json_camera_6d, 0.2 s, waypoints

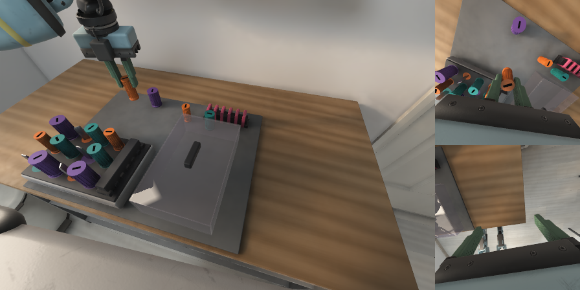R 330 -21 194, 0 61 79, 98 16 -12, 110. L -235 -165 462, 0 61 79, 100 0 -1, 25. Base. Head 11 52. Camera 1224, 0 -61 -79
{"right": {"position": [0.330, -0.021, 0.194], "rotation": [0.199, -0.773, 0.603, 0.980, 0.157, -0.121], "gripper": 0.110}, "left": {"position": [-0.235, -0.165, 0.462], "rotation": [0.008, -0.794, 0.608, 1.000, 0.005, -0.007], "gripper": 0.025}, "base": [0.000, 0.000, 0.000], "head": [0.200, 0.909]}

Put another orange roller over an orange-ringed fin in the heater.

{"right": {"position": [0.330, -0.021, 0.194], "rotation": [0.199, -0.773, 0.602, 0.980, 0.157, -0.122], "gripper": 0.110}, "left": {"position": [-0.289, -0.141, 0.440], "rotation": [0.017, -0.789, 0.615, 1.000, 0.012, -0.013], "gripper": 0.001}, "base": [0.000, 0.000, 0.000], "head": [0.199, 0.908]}
